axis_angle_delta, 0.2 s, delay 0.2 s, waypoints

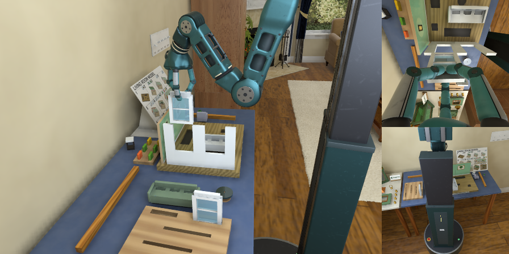R 404 5 321, -4 5 -100, -95 32 5, 13, tips 0 -11 148, 10 6 149, -20 11 152. Base. Camera 13 805 631, 37 -82 -44, -92 -39 -5

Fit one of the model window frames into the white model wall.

position: 0.0 -0.1 -1.2; rotation: 0.48 0.88 0.00 1.5; gripper: 0.0; thumb: 0.0 0.7 -0.4; index: -1.2 -0.6 -0.8; middle: 2.3 -1.3 -1.3
base: 0.0 0.0 0.0
